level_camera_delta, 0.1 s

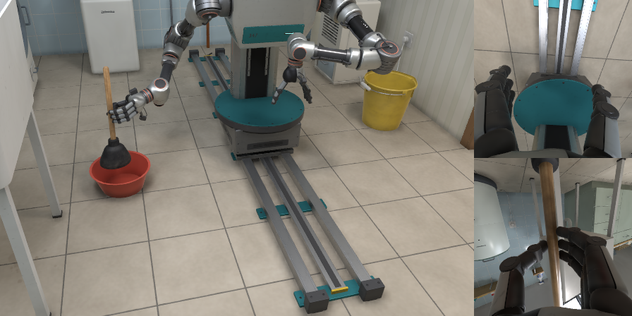R -480 831 1518, -74 20 -64, 66 0 -75, 12, tips 0 -16 143, 23 13 145, 0 14 146, -23 14 146. L 246 784 1600, 0 100 0, -97 0 -25, 126, tips 0 76 145, 23 -74 147, 0 -74 147, -23 -74 147. Base. Camera 1187, 1 56 83, 100 -3 0

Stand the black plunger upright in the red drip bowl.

R503531499501500499488t500521490i500489495m500484493r500487495 L500500500 B500500500
